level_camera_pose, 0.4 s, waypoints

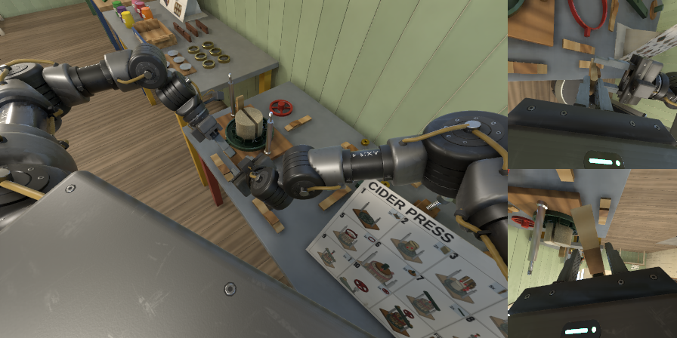R -35 523 375, -36 59 72, -73 30 -62, 46. L -72 485 399, 59 75 -31, 37 -59 -72, 11. Base. Camera 683, 0 82 57, 100 0 0
R491631344464559572427530438046 L482621350559575469537441428011 B500500500

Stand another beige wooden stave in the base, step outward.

R493628340 L480624354557576468533443424000
